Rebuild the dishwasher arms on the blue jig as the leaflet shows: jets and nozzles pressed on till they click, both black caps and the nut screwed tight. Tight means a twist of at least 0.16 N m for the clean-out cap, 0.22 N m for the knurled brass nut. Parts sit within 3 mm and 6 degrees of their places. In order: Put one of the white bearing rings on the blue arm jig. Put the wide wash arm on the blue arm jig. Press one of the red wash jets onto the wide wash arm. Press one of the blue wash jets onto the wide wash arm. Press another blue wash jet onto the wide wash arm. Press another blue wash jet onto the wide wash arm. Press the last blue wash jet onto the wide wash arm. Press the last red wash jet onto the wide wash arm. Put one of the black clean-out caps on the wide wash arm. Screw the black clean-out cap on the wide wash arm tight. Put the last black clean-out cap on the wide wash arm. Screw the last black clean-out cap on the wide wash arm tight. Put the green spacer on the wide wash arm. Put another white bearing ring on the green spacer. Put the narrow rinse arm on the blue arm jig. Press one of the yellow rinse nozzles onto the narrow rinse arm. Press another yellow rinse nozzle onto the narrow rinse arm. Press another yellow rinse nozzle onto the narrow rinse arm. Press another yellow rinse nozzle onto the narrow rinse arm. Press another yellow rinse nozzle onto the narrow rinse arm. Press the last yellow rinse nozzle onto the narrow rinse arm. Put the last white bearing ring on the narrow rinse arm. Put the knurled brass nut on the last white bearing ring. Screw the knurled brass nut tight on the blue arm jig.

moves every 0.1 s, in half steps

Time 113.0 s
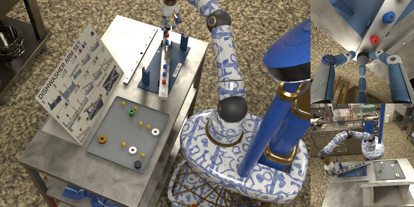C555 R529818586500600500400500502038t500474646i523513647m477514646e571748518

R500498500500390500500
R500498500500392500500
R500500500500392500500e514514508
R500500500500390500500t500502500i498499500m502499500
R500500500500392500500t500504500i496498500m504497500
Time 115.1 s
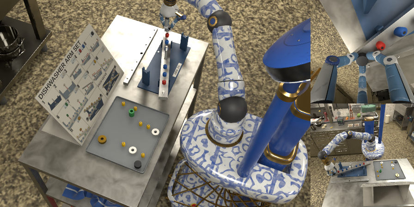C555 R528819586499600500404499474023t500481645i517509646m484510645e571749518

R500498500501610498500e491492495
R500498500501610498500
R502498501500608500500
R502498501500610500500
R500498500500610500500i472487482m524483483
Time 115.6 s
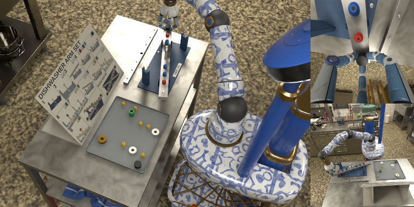C555 R529819586500600500433500574023t500481646i517509646m484510645e568747516

R500498500500608500500
R500498500500608500500
R500498500500610500500e490496497
R500496500500610500500
R502498501500608500500
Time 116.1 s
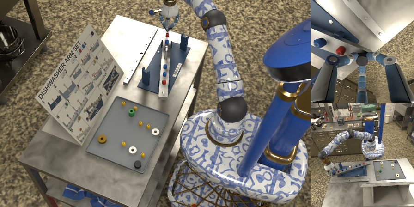C555 R528819586500600500527500596023t500481646i516510646m483509645e565745515

R500498500500608500500
R500498500500610500500
R502498501500610500500
R500498500500610500500
R500498500500608500500t500522488i474486483
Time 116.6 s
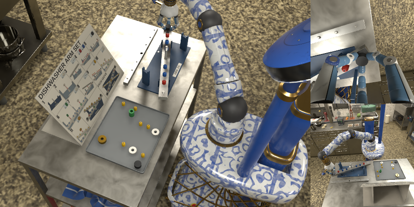C555 R528819586500600500595500530022t500481646i516510645m483509645e560744513

R500498500500610500500e491498495
R500498500500610500500
R502498501500608500500t500517491i480489488m520488488
R500498500500608500500t500506498i493496497m507496497
R500498500500602500500t500499500i501500500m500499500
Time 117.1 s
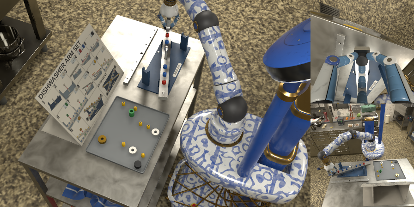C555 R528819586500600500577500436024t500480646i516510646m482510646e557744511

R500498500500564500500t500499500i501500500m499500500
R500496500500518500500t500498499i501501499
R500498500500460500500t500498499i501501499m499500499
R500500500500416500500t500497499i502502499m497501499
R503500499500396500500t500498500
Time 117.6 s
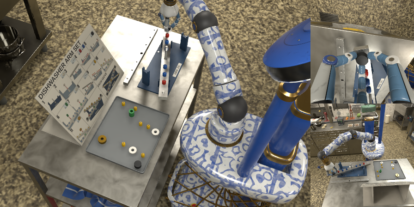C555 R528819586500600500578500437031t500477645i519512645m479511646e556744511

R503500499500394500500e521500508
R500500500500394500500t500499501i502501501m499501501
R500500500500394500500t500498501i502501501
R500500500500394500500i502501501m500501501
R498500499500394500500m500501500
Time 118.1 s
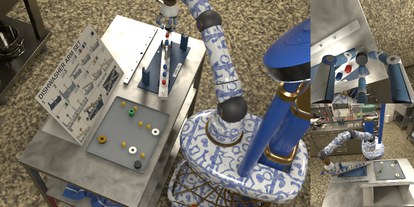C555 R529819586500600500598500520036t500474646i522513646m477513646e560744513

R500500500499394502500t500499500
R500500500499394502500i501500500
R500500500500394500500e521506508
R500500500500394500500
R500500500500394500500
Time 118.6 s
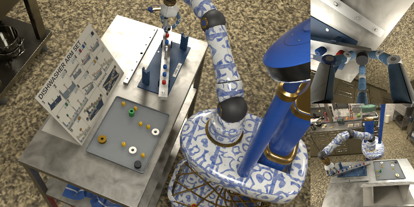C555 R529819586500600500529500596037t500473646i523514646m477513646e565746515

R500500500500394500500
R500500500500394500500
R500500500499394502500t500502500i498499500m502499500
R500500500499392502500t500504500i497498500m504498500
R500500500500400500500t500504500i497498500
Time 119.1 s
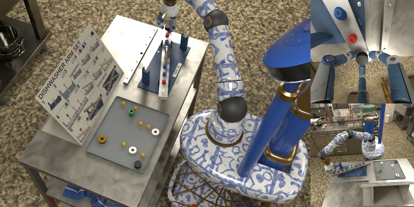C555 R529819587500600500437500578034t500475646i522513646m479513646e568747516

R498500499500436500500t500504500i497498500m504498500
R501502498t500504500i496498500m504498500
Rt500502500m504498500
R500500500i500499500m500499500
Rt500508496i489493494m510493494
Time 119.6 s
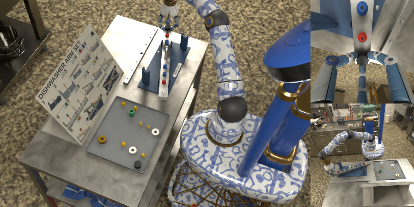C555 R528819586500600500418500557027t500479647i519511647m482511647e569747517

Rt500517492i478487487m521487487
R500500500500506500500t500523488i472484481m527484481
R500498500500542500500i473485482e500498500
R500498500500582500500
R500498500500600500500i473487483
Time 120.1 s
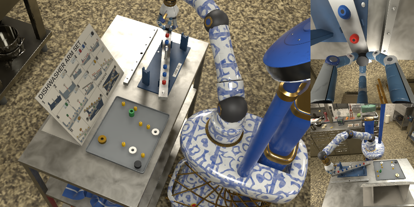C555 R528819586500600499447500585022t500481645i518508645m485510645e568747516

R500498500500604500500
R500498500501604498500
R502498501501604498500
R501498503502604501500e491496495
R502498501502606501500
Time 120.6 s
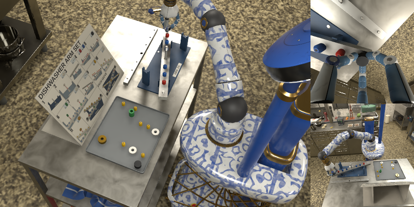C555 R528820586499600500538500592022t500481646i517508645m484510645e564745515

R502498501501604498500
R499498502501600498500
R499498502500574500500i473489483m525483482
R502498501500546500500
R502498501500532500500
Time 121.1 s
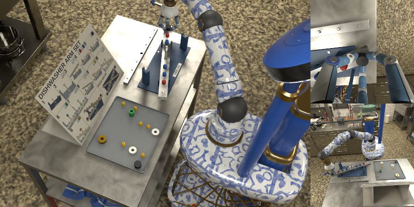C555 R529820586500600500588500548022t500481645i517508645m484510645e561745513

R499498502501530498500
R499498502501528498500
R499498502500528500500
R502498501500528500500i472490483m524481482e504498500
R502498501500530500500
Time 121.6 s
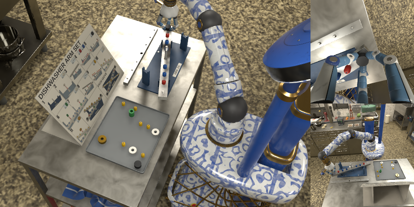C555 R528820586500600500597500524022t500481645i518507645m485511645e560744513

R501498503500530500500t500520489i471492483
R499498502500530500500
R499498502500530500500
R502498501500528500500i470494483m522479482
R502498501500522500500
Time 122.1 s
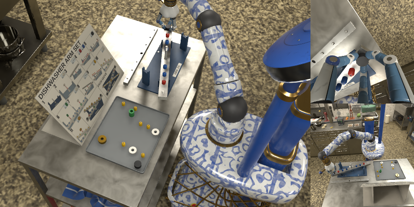C555 R529820586500600500600500498022t500481645i518506645m486513645e560744512

R499498502500516500500i469496483m521477482
R499496502500512500500
R500496500500510500500
R500498500500510500500i469497483m521476482
R500498500500512500500
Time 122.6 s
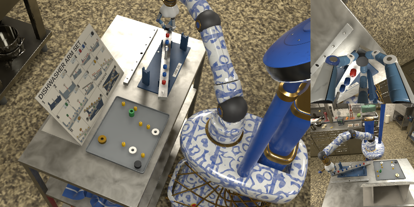C555 R529819586500600500599500489022t500482645i518506645m486513645e559744512

R500498500500512500500i469498483m520474482
R500498500500512500500
R500498500500512500500i468500483
R500498500500514500500
R500498500500514500500t501520489i467501483m519472481
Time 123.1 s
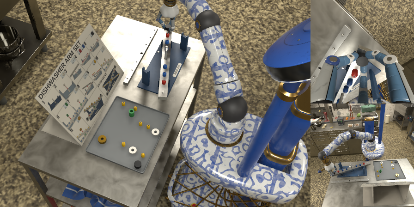C555 R529819586500600500598500482022t500482645i518506645m486513645e559744512

R500498500500512500500
R500498500500512500500
R500498500500514500500t501520489i467502483m518471481
R500500500500500500500
Rt501520489i467502483m517469481
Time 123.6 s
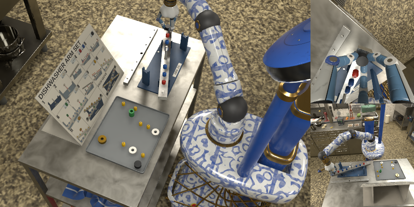C555 R529820586500600500598500478022t500481645i514512645m486513645e559744512

Rt501520489i472496484
hold
Rt501521489i477490486
Rt501520489i479490487m518472482
R500498500500502500500t500510496i489495495m510486493
R499498502500498500500t500501500i500501500m500501500
R499498502500498500500t500499500i500501500m499501500
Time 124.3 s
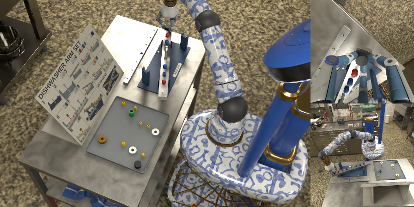C555 R529820586500600500598500480025t500479646i513515645m486514646e559744512

Ri501502500m498500500
Rt500498499i501501499m498499499
R500498500500500500500t500501499i499500499m500498499
R500484500t500498500i502501500m498500500
R500460500500498500500t500498500
R499438497500492500500
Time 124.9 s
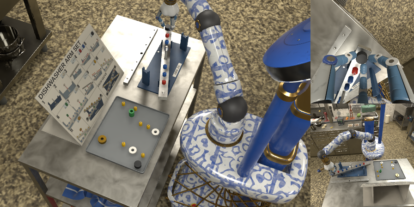C555 R529816586500600500598500480030t500476646i514517645m482514646e559743512

R500426493500482500500i503500501m498500500
R496424486500478500500i505498501m497500500
R496426479498476499500t500499501i506497502m496499501
R494436471498478499500i505497501
R492446465500478500500i504498501
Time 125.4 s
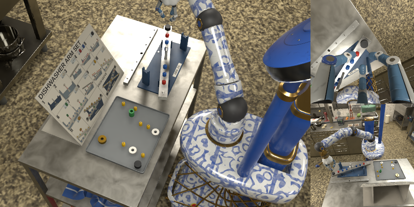C555 R528797582500600500600500499035t500474646i520514646m478513646e559737507

R491458456500478500500m499500500
R490468450498478499500m499500500
R489476440498478499500
R487484432500474500500
R487492423500470500500
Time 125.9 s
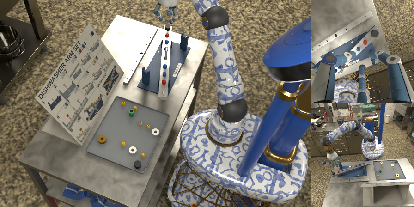C555 R525789568500600501598500520036t500474647i522513647m477513646e562724495

R484502416498468499500e522454446
R483510414497466501500
R484514412497464501500
R483516411498462499500
R483518411498462499500
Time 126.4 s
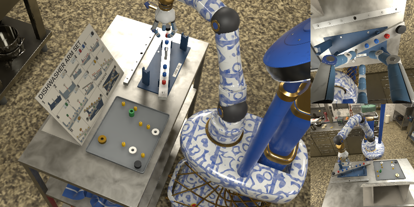C555 R520792545500600501587500550036t500474647i523513647m477513646e567713480

R484516412498462499500
R485516415497462501500
R482516415499462502500
R484516416500464500500
R484516416498464499500
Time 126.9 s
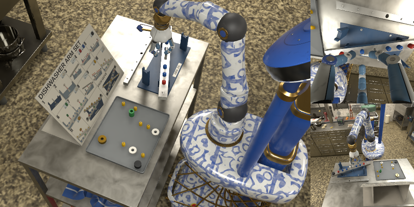C555 R516797522500600501564499577036t500474647i523513647m477513646e569707467

R484518416498462499500
R483518418497462501500
R485516419497462501500
R486514417498462499500
R484516416500462500500
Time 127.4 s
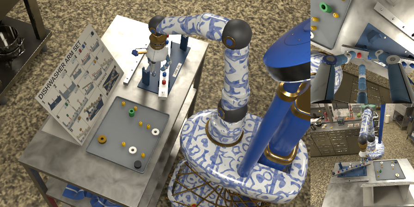C555 R511801500500600500533499594036t500474647i523513647m477513646e571705457

R483516418499462502500
R483516418497462501500
R484518416498462499500
R484518416498462499500
R483516414498462499500
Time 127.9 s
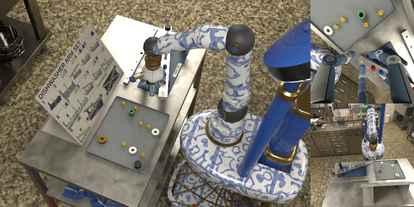C555 R507806478500600501499499600036t500474647i523513647m477513646e572704451

R483516414499464502500
R484518412499462502500
R483518411497462501500
R483518411498462499500
R482520408498462499500
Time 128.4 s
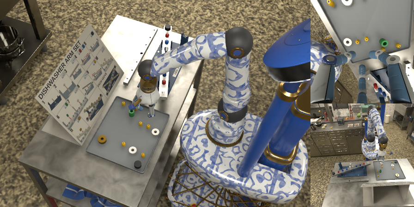C555 R502810457500600500468500595036t500474647i523513647m477513646e570704449

R482520404497462501500e470508515
R480520403497462501500
R481522401499462502500
R480524396499462502500
R479526393497464501500
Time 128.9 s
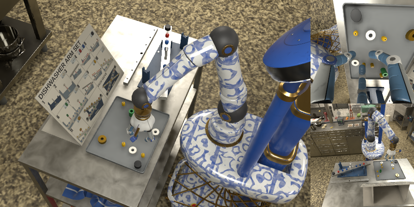C555 R497817429500600501435499576036t500474647i523513647m477513646e558707452

R480530396498466499500
R483530414498472499500
R488530442499482502500
R494522471499492502500
hold
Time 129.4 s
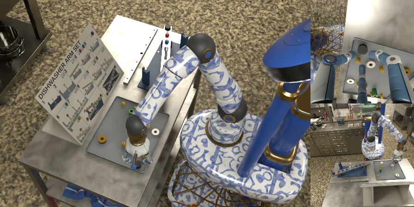C555 R493824410501600501420500560036t500474647i523513647m477513646e543714450

R500502500497500501500
hold
R500498500t500499500
R498506499t500497500i503501500m498501500
R497518501
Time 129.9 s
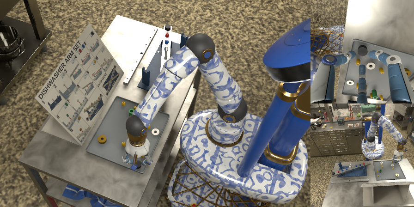C555 R493825409500600500420500560038t500473647i523513647m477513646e542714451

R497528501i502501500m498501500e478514506
R497530501
R500528500
R500522500
R502514501
